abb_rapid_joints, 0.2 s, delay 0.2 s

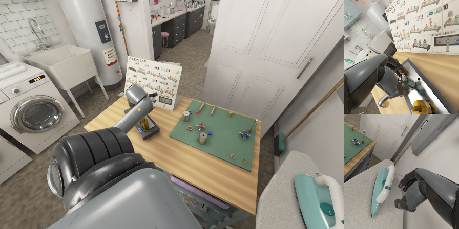R joints 12 46 -12 130 37 -87 30, 527 -238 1109, 0 0 -100, 98 18 0, 34, tips 17 21 123, 26 72 125, 6 72 125, -15 72 121. L joints -29 33 29 116 7 -85 68, 284 649 1003, 1 3 -100, -10 -99 -3, 40, tips 17 -18 123, 26 -75 124, 6 -75 124, -13 -40 67. Torso joints 789. Base. Head 54 45. Camera 98 65 1546, 42 57 -71, 81 -59 0
T_ROB_R: MoveAbsJ [12.1,46.1,-12.2,130.3,36.6,-86.5,29.8], vmax, fine, tool0;
T_ROB_R: g_MoveTo 34.1;
T_ROB_R: Set_thumb [16.6,21.5,123.4];
T_ROB_R: Set_index [25.8,72.1,124.8];
T_ROB_R: Set_middle [5.6,72.0,124.5];
T_ROB_R: Set_ring [-14.9,72.4,121.0];
T_ROB_L: MoveAbsJ [-28.7,33.3,28.7,115.7,7.4,-85.0,67.8], vmax, fine, tool0;
T_ROB_L: g_MoveTo 40.2;
T_ROB_L: Set_thumb [16.8,-18.4,123.2];
T_ROB_L: Set_index [26.1,-74.7,124.3];
T_ROB_L: Set_middle [5.6,-75.4,124.4];
T_ROB_L: Set_ring [-13.1,-40.4,66.5];
Set_torso [788.9];
Set_base [0.0,0.0,0.0];
Set_head [53.8,45.1];

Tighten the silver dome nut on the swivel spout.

T_ROB_R: MoveAbsJ [12.0,46.1,-12.2,130.3,36.6,-86.5,29.8], vmax, fine, tool0;
T_ROB_R: g_MoveTo 34.5;
T_ROB_R: Set_thumb [16.7,21.2,123.7];
T_ROB_R: Set_index [25.9,72.5,124.8];
T_ROB_R: Set_middle [5.6,72.2,124.1];
T_ROB_R: Set_ring [-15.0,72.5,121.0];
T_ROB_L: MoveAbsJ [-22.1,32.8,26.7,111.8,1.1,-95.8,78.1], vmax, fine, tool0;
T_ROB_L: g_MoveTo 40.0;
T_ROB_L: Set_thumb [16.7,-18.4,123.1];
T_ROB_L: Set_index [25.8,-74.6,124.2];
T_ROB_L: Set_middle [5.6,-76.2,124.4];
T_ROB_L: Set_ring [-13.2,-40.4,66.5];
Set_head [53.9,45.1];
